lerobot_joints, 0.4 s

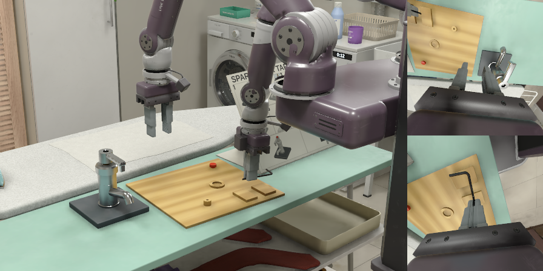R joints -43 59 27 83 8 9 -45, 340 82 932, 0 3 -100, -99 16 0, 3. L joints 16 38 20 99 0 23 -17, 436 299 1077, 0 0 -100, 1 100 0, 34. Torso joints 935. Base. Camera -834 1079 1621, 76 -55 -35, -58 -81 0
{"right_j1.pos": -43.4, "right_j2.pos": 59.4, "right_j3.pos": 26.7, "right_j4.pos": 83.3, "right_j5.pos": 7.7, "right_j6.pos": 9.1, "right_j7.pos": -44.8, "right_grip.pos": 4, "left_j1.pos": 16.3, "left_j2.pos": 38.3, "left_j3.pos": 19.9, "left_j4.pos": 98.8, "left_j5.pos": 0.5, "left_j6.pos": 23.0, "left_j7.pos": -17.1, "left_grip.pos": 37, "t1.pos": 935.4, "forward.pos": 0.0, "left.pos": 0.0, "turn_left.pos": 0.0}

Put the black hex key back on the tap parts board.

{"right_j1.pos": -45.5, "right_j2.pos": 65.7, "right_j3.pos": 25.3, "right_j4.pos": 78.9, "right_j5.pos": -3.0, "right_j6.pos": 10.4, "right_j7.pos": -40.6, "right_grip.pos": 0, "left_j1.pos": 16.3, "left_j2.pos": 38.4, "left_j3.pos": 19.9, "left_j4.pos": 98.8, "left_j5.pos": 0.5, "left_j6.pos": 23.0, "left_j7.pos": -17.1, "left_grip.pos": 37, "t1.pos": 935.4, "forward.pos": 0.0, "left.pos": 0.0, "turn_left.pos": 0.0}
